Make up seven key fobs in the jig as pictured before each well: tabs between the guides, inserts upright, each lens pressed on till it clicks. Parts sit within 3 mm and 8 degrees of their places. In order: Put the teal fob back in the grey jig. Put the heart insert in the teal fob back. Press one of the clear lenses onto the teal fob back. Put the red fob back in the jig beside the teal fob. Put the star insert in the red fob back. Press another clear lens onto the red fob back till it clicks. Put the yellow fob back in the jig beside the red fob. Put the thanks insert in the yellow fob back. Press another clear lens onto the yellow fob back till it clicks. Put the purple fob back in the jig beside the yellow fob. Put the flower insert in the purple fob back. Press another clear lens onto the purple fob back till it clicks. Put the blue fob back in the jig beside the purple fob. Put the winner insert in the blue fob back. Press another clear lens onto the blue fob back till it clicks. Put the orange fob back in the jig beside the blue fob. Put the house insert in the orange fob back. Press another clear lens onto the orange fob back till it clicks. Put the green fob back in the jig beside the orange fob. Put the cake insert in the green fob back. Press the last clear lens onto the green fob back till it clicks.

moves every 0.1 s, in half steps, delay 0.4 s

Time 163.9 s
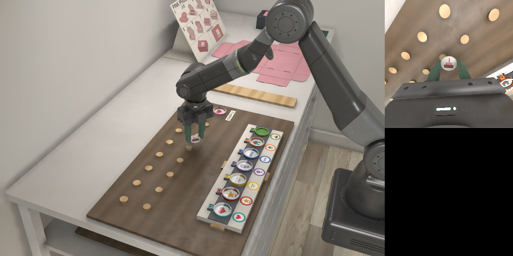C534 R509704541500600500582500558039e562582500

R604500529502466499500
R602500530502464499500
R601502529500464500500
R600504527500464500500
R590504525502466499500
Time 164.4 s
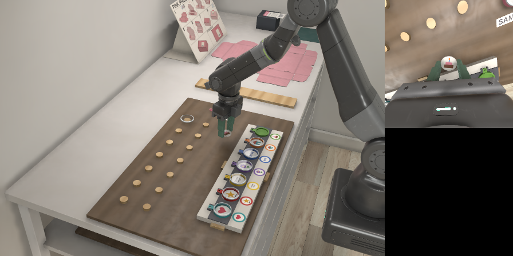C534 R533704549499600500561501579039e573575504

R573504520502468499500
R550504514500474497500
R526502507500484497500
R511500501500492500500
hold
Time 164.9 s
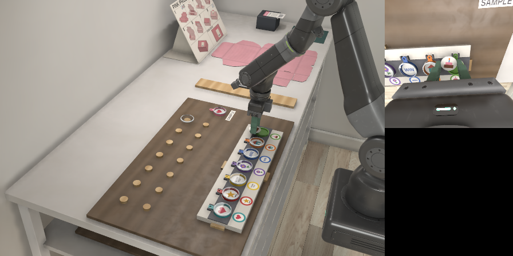C534 R560705557499600500529500596039e587570511

hold
hold
hold
hold
R502504499
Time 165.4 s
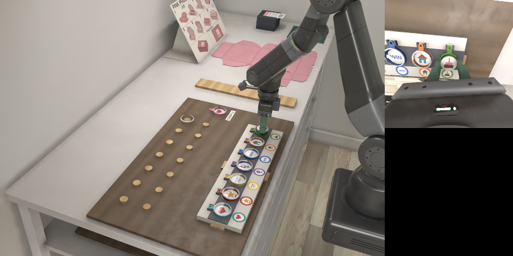C534 R564706559500600500521500598039e588570512

R500510497
R499512498
R499508498
R500504497
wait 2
R502498499500500500510
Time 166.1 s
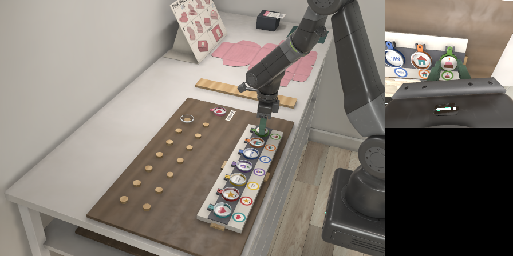C534 R564708559500600500521500598039e587572514

R502498499500500500508
hold
hold
hold
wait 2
R502488499
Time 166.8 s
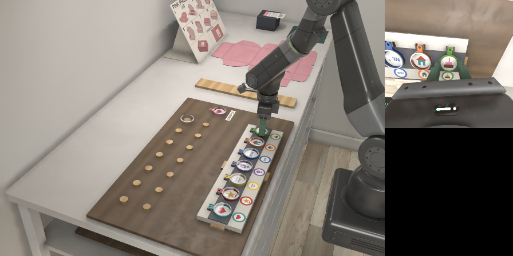C534 R564708558500600500521500598049e586572514

R499478498502500499514
R485478504
R465484511500500500500
R437490521
R413496530
R401498534
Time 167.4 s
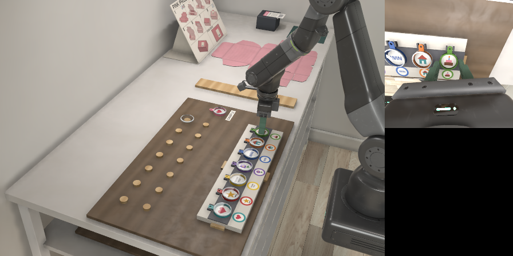C534 R562705559500600501521499598060e587570512

R400498535
R401498534
R401500534
R401500534
R400502535
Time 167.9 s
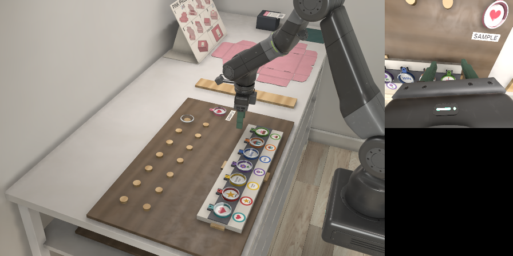C534 R542704566501600500521500598061e579576514

R401508534
R406512533
R421512526
R440510521
R463506512
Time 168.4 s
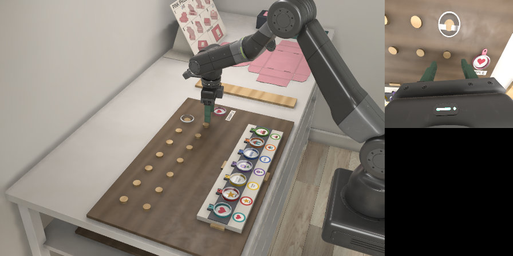C534 R512705576501600500522500598061e562593520

R483502504
hold
R499498498
hold
hold
